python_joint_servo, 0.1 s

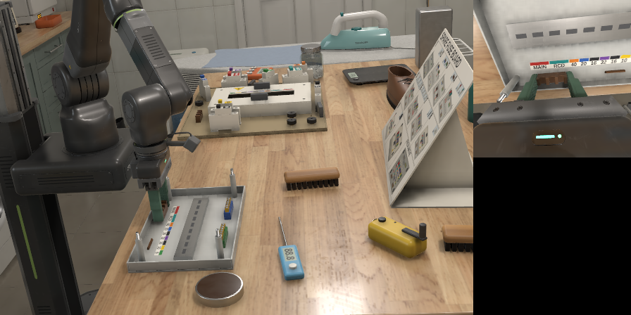R joints 48 45 91 0 44 -49, 334 -407 880, 0 0 -100, 0 -100 0, 53. Torso joints 480. Base. Camera 652 -1546 1460, -12 92 -38, 99 9 -10
arm.servo_j([0.845, 0.792, 1.581, 0.000, 0.767, -0.849])
arm.gripper.move(0.053)
torso.move(0.480)
base.move(0.000, 0.000, 0.000)

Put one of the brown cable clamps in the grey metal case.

arm.servo_j([0.845, 0.788, 1.581, 0.000, 0.771, -0.841])
arm.gripper.move(0.068)
torso.move(0.481)
